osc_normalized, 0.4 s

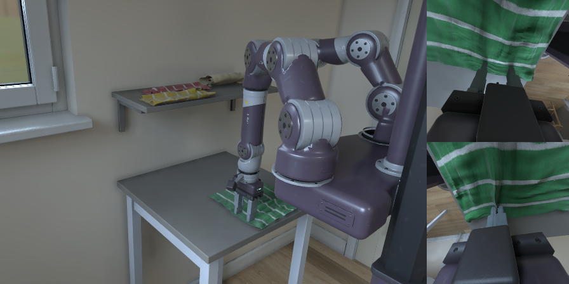R 329 -160 794, 1 0 -100, 100 1 1, 3. L 334 54 797, 0 0 -100, -100 0 0, 44. Base. Camera -332 803 1407, 70 -63 -35, -66 -75 5

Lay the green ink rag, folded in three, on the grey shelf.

[0.000, 0.000, 0.000, 0.000, 0.000, 0.000, 1.00, 0.000, -0.005, 0.013, 0.000, -0.006, 0.000, 0.06, 0.000, 0.000, 0.000]
